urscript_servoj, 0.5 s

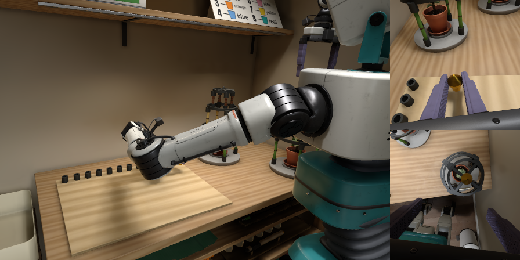R joints 140 26 -109 76 132 -106 48, 440 -160 431, 0 0 -100, 0 -100 0, 128. L joints 35 57 -32 68 -64 71 -80, 549 335 66, 33 -75 -57, -92 -40 0, 26. Torso joints 393. Base. Camera -413 571 483, 92 -28 -28, -28 -96 5
servoj([2.4514, 0.4569, -1.9088, 1.3214, 2.3048, -1.8517, 0.8338]) # right
rq_move(0) # right
servoj([0.6076, 0.9910, -0.5500, 1.1813, -1.1141, 1.2457, -1.4043]) # left
rq_move(202) # left
set_torso([0.393])
set_base([0.000, 0.000, 0.0000])

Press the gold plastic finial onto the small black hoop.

servoj([0.7627, 1.0537, -0.5650, 1.4369, -1.1848, 1.2057, -1.0224]) # left
rq_move(222) # left
